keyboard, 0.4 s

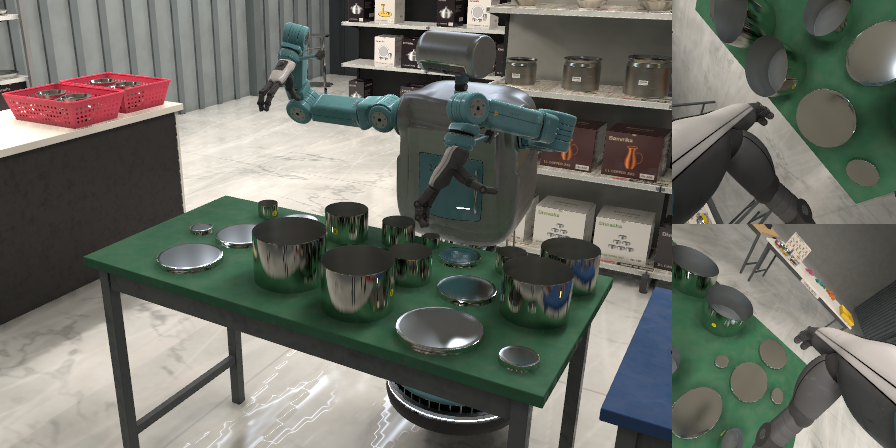R -161 437 2077, 0 100 0, -52 0 -85, 96, tips 15 -37 106, 21 129 107, 4 130 108. L 260 525 1415, 33 75 -57, 82 -53 -23, 96, tips 15 37 106, 21 -129 107, 4 -130 108. Base. Camera 803, 0 36 93, 100 1 0

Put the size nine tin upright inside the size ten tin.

R> a17 f9 s4 k3 q1 l1
